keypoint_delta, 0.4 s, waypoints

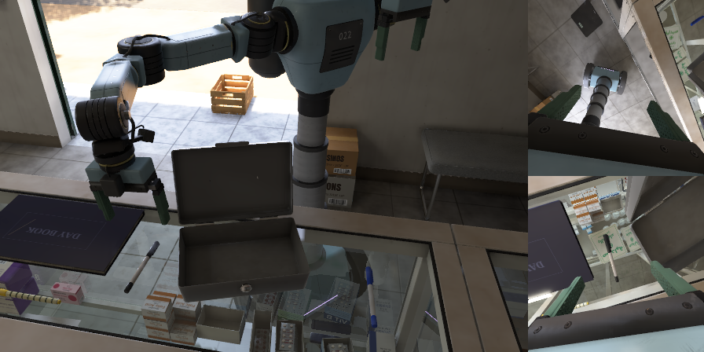R -247 536 644, 11 99 -2, 97 -11 -22, 110. L 308 317 972, 0 100 0, -82 0 -57, 110. Camera 1660, 0 57 82, 100 0 0

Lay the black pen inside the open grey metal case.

R502504492493496500494504499 L500500500
